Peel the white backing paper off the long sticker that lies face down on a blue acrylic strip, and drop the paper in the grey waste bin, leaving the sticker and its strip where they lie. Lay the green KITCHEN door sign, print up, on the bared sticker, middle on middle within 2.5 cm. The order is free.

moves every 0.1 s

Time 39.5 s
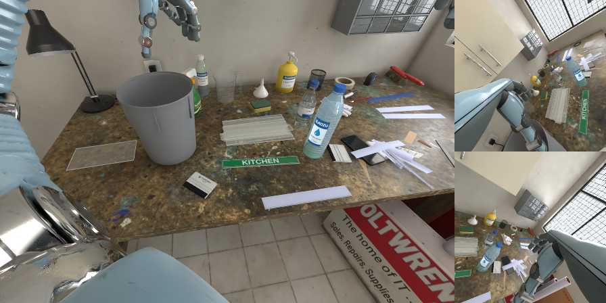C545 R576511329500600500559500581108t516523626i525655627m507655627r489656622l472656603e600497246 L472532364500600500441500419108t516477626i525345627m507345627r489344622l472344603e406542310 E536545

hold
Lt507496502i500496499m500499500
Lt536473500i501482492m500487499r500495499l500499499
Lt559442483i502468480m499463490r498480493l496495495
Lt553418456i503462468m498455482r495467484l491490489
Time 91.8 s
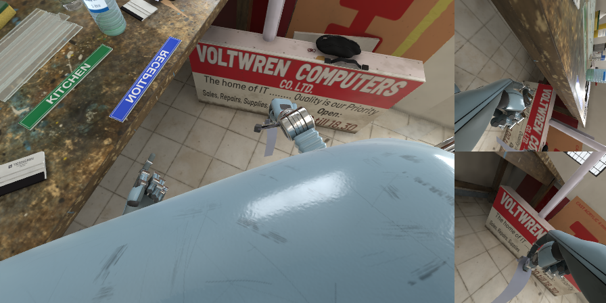C569 R543660342499599483509517598000t519582626i521597627m507572571r490565558l478563551e573604243 L457622285556473578536423447000t534381586i532333627m506437569r491442563l479442557e463583159 E480569

R500481500e496481498 L500480500e502483500
R500480499e496481497 L500480500e503482500
R500479499e496481497 L500479500499500500500e503482500
R500479500e495481498 L500480499e502482500
R500482500e494481498 L500482499e501482500
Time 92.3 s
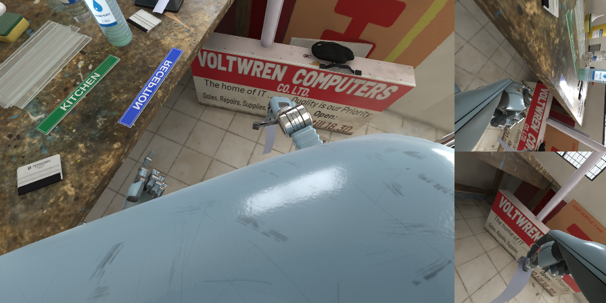C569 R542660344499599483509517598000t519582626i521597627m507572571r490565558l478563551e570606244 L456622287556474578536423448000t534381586i532333627m506437569r491442563l479442557e463586162 E480569

R500486500e494481498 L500486500e498483501
R500490500e494487498 L500490501e497488501
R500495500e495495498 L500495500e499494500
Re497500499 Le501499500
hold
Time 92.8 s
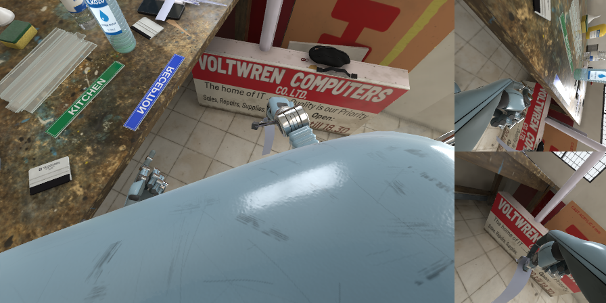C569 R542663345499599483509517598000t519582626i521597627m507572571r490565558l478563551e567607245 L455625288556474578536423448000t534381586i532333627m506437569r491442563l479442557e462587163 E480569

hold
hold
hold
hold
hold
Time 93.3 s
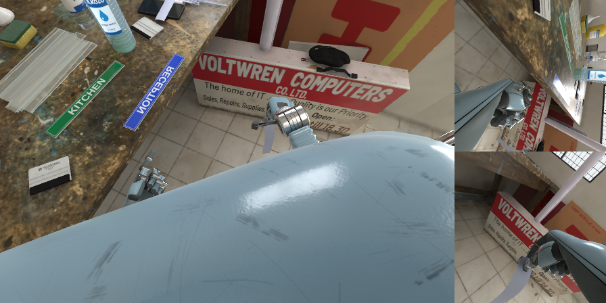C569 R542662345499599483509517598000t519582626i521597627m507572571r490565558l478563551e566607245 L455624288556474578536423448000t534381586i532333627m506437569r491442563l479442557e462587163 E480569

hold
hold
hold
hold
hold
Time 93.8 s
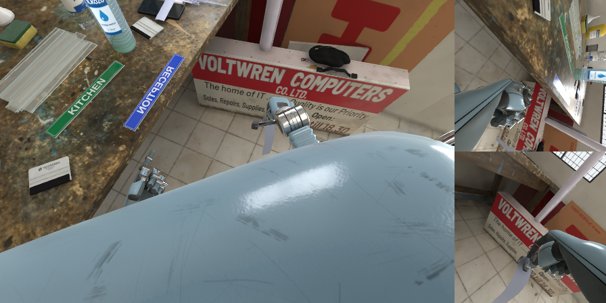C569 R542662345499599483509517598000t519582626i521597627m507572571r490565558l478563551e566607245 L455624288556474578536423448000t534381586i532333627m506437569r491442563l479442557e462587163 E480569

hold
hold
hold
hold
hold
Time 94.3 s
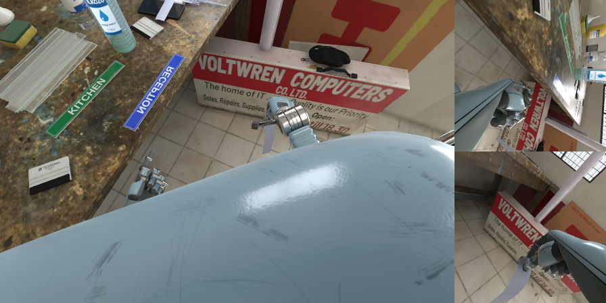C569 R542662345499599483509517598000t519582626i521597627m507572571r490565558l478563551e566607245 L455624288556474578536423448000t534381586i532333627m506437569r491442563l479442557e462587163 E480569

hold
Re508498503
Re525493510
Re537488517 L500500500
Re539485522
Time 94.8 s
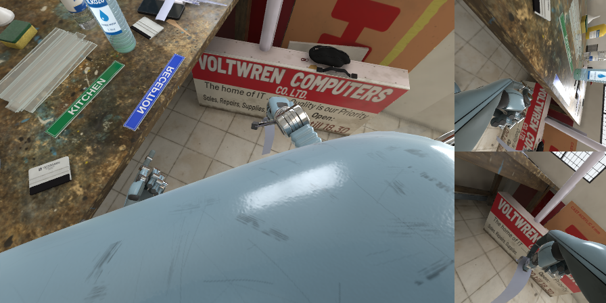C569 R542662345499599484509516598000t519582626i521597627m507572571r490565558l478563551e576604249 L455624288556474578536423448000t534381586i532333627m506437569r491442563l479442557e462587163 E480569

Re537482525
Re534480527
Re531478529
Re528477531
Re524476532
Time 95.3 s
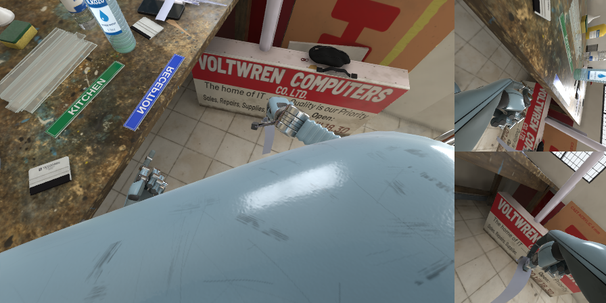C569 R542663345499599484509516598000t519582626i521597627m507572571r490565558l478563551e593593263 L455624288556474578536423448000t534381586i532333627m506437569r491442563l479442557e462587163 E480569

Re520475533
Re516475534
Re512475533
Re508475533
Re505475533
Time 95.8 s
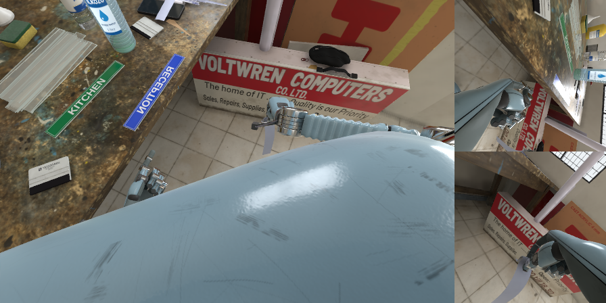C569 R542662345499599484509516598000t519582626i521597627m507572571r490565558l478563551e601580281 L455624288556474578536423448000t534381586i532333627m506437569r491442563l479442557e462587163 E480569

Re502476532
Re499476530
Re497477529
Re495478528
Re493479527
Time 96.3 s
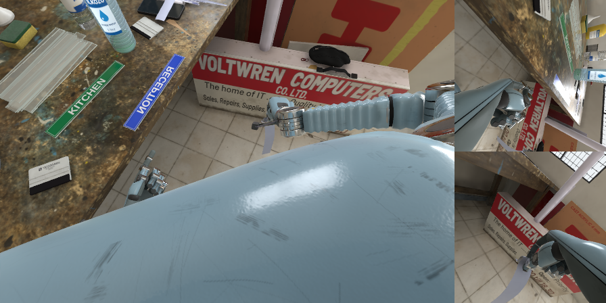C569 R542663345498599484509516598000t519582626i521597627m507572571r490565558l478563551e600568297 L455624288556474578536423448000t534381586i532333627m506437569r491442563l479442557e462587163 E480569

R500498500e491480526
R496484503e495479520
R491465507500500500500e501476513
R487454508501499500500e503475510
R486452509502499500500e502477509
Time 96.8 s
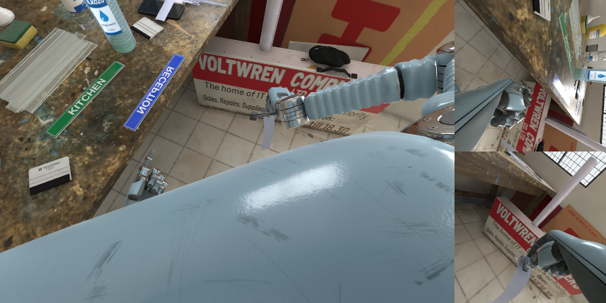C569 R539650348498599485508515598000t519582626i521597627m507572571r490565558l478563551e598556307 L455624288556474578536423448000t534381586i532333627m506437569r491442563l479442557e462587163 E480569

R485453508502500499500e500478510
R484453508
R484453508501500500500
R484454507501500500500
R483454507502499500500
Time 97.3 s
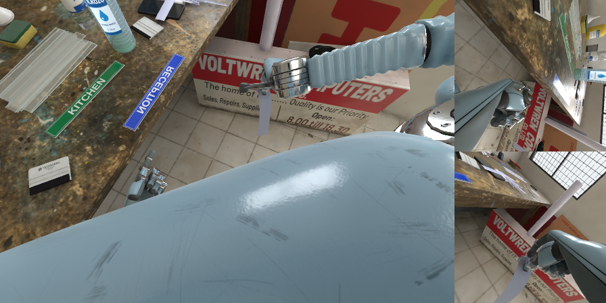C569 R532627351499599488509512599000t519582626i521597627m507572571r490565558l478563551e598544311 L455624288556474578536423448000t534381586i532333627m506437569r491442563l479442557e462587163 E480569

R482454507
R481454505501500500500e490481512
R481454504502500500500e487481513
R480455504502501500500
R478456504501502500500
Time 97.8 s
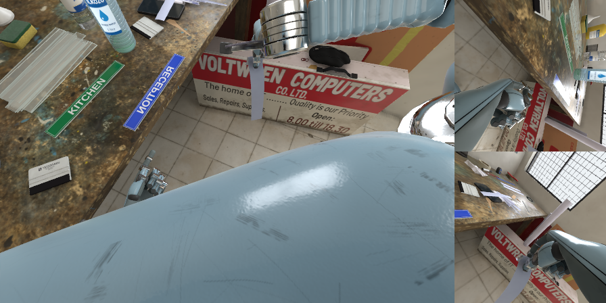C569 R522601355499600491508509599000t519582626i521597627m507572571r490565558l478563551e593535318 L455624288556474578536423448000t534381586i532333627m506437569r491442563l479442557e462587163 E480569

R477456503500503499500e475481519
R476457502500504499500
R474458501501504500500
R472459501501504500500
R470461500500503500500e463476516
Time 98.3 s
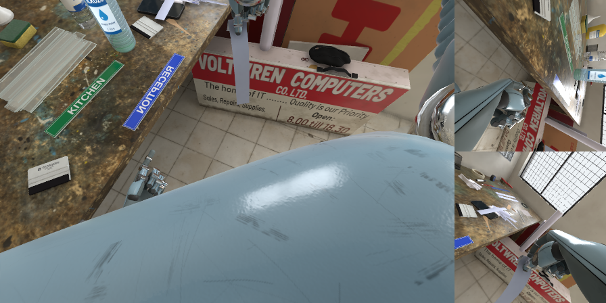C569 R507575356498600493516507598000t519582626i521597627m507572571r490565558l478563551e577526327 L455624288556474578536423448000t534381586i532333627m506437569r491442563l479442557e463587163 E480569

R467463499500503500500e460461512
R464466498501504500500e455457509
R461470497501504500500e454458505
R457476496501504500500e450461501
R454482495502504500500e445463496
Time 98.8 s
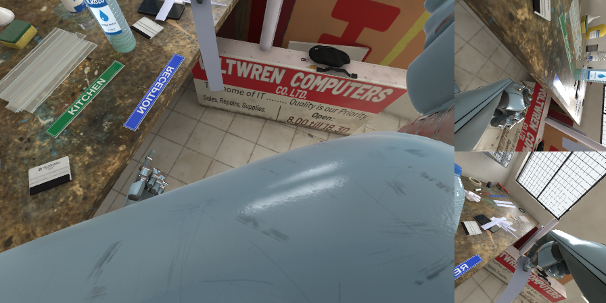C569 R487559355498600494523506597000t519582626i521597627m507572571r490565558l478563551e553505332 L455624288556474578536423448000t534381586i532333627m506437569r491442563l479442557e462587163 E480569

R452490493502505499500e442465491
R452497492502505499500e440470486
R452502492502505500500e440476481
R452505493502505500500e444490482
R458506493502504500500e452504486
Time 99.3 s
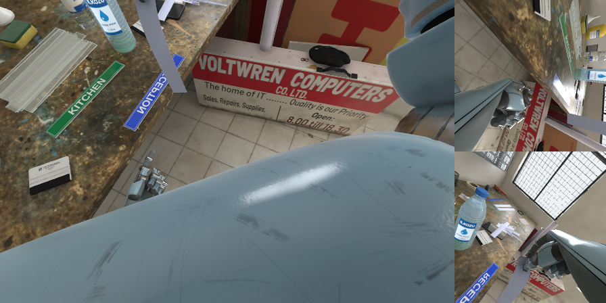C569 R460557351500600498533502594000t519582626i521597627m507572571r490565558l478563551e520492324 L455624288556474578536423448000t534381586i532333627m506437569r491442563l479442557e463587163 E480569

R465507494502503500500e462510489
R474506495501502501500e472509491
R482504496501501501500
R490502498
hold
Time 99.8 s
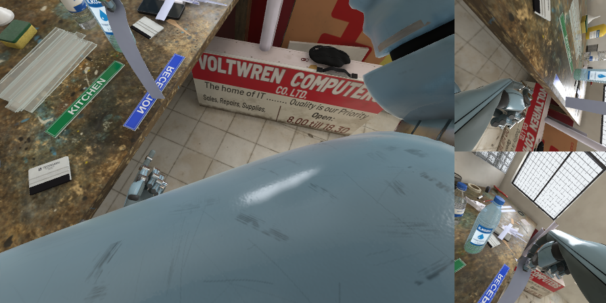C569 R447560349500600500537500593000t519582626i521597627m507572571r490565558l478563551e506495319 L455624288556474578536423448000t534381586i532333627m506437569r491442563l479442557e463587163 E480569

hold
R501500500
hold
E505498
R500500500500501500500 E524487
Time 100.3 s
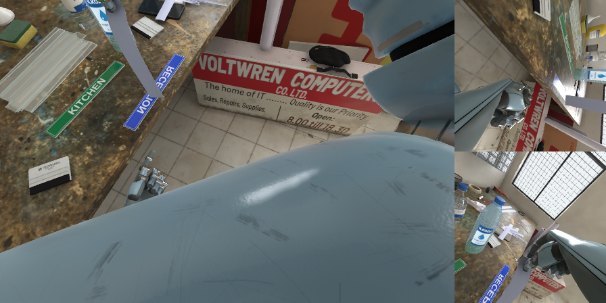C569 R448560349500600500537500593000t519582626i521597627m507572571r490565558l478563551e506496319 L456624289557474578536423448000t534381586i532333627m506437569r491442563l479442557e462587163 E480569

E555470
E588453
E609442
E611440
E594450
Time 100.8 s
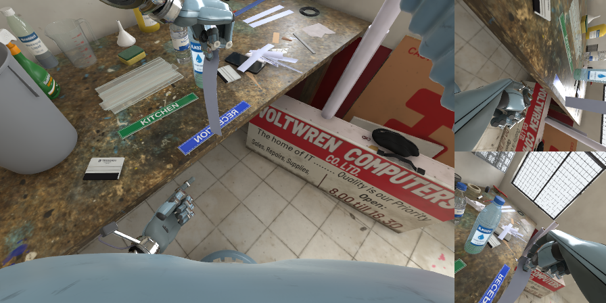C555 R501564357499600500573500568000t519582626i521597627m507572571r490565558l478563551e541500305 L483628299584474547511423437000t534381586i532333627m506437569r491442563l479442557e436591182 E505555

E561467
hold
hold
hold
hold
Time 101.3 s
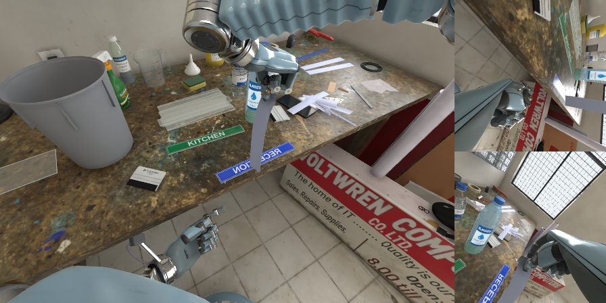C549 R527566352499600500586500551000t519582626i521597627m507572571r490565558l478563551e556502293 L497631299592474528497423437000t534381586i532333627m506437569r491442563l479442557e427593195 E517549

hold
hold
hold
hold
hold
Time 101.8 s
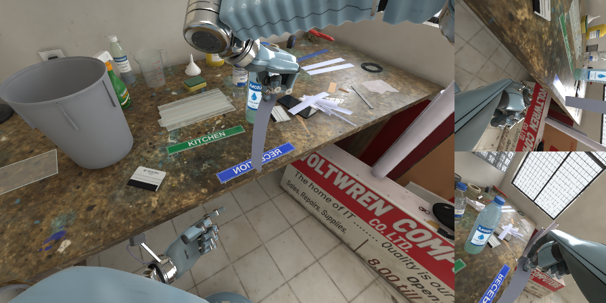C549 R528566352500600500586500551000t519582626i521597627m507572571r490565558l478563551e556502293 L498631299592474528497423437000t534381586i532333627m506437569r491442563l479442557e427593195 E517549

hold
hold
hold
hold
hold
